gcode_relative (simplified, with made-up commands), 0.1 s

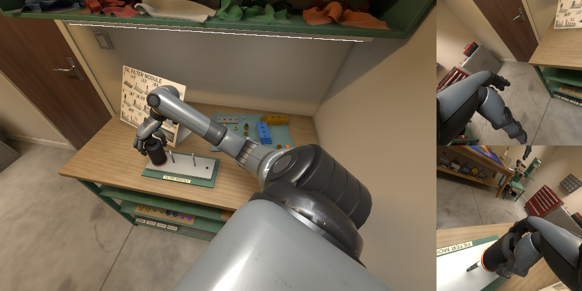R 592 -212 122, 0 0 -100, 34 94 0, 65, tips 17 6 124, 27 87 125, 6 87 125, -13 40 67. L 542 273 254, 0 0 -100, -100 0 0, 96, tips 17 13 122, 29 -106 123, 6 -107 125, -18 -107 121. Base. Head -48 48. Camera 103 -58 624, 45 -50 -74, -74 -67 0

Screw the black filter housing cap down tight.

T1 G91 G1 X0.0 Y0.0 Z0.0 A0.0 B0.0 C-0.6 S57.1
T1 M100 (thumb) 0.0 1.2 0.0
T1 M100 (index) -0.1 -1.3 0.0
T1 M100 (middle) 0.0 -1.4 0.1
